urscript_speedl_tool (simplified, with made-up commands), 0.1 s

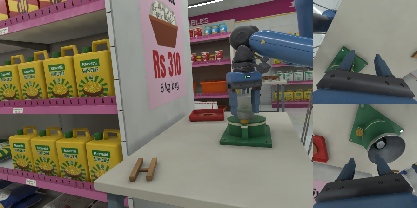R 351 93 959, -27 96 -5, 18 0 -98, 60. L 271 146 693, 0 100 0, -100 0 -7, 60. Base. Camera 1140, -1 14 99, 100 9 0

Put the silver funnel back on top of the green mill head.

right: speedl(in_tool([0.147, -0.148, -0.088, 0.11, -0.03, 0.34]), a=5)
right: rq_move(93)
left: speedl(in_tool([0.000, 0.000, 0.000, 0.00, 0.00, 0.00]), a=5)
left: rq_move(93)
set_base([0.000, 0.000, 0.00])
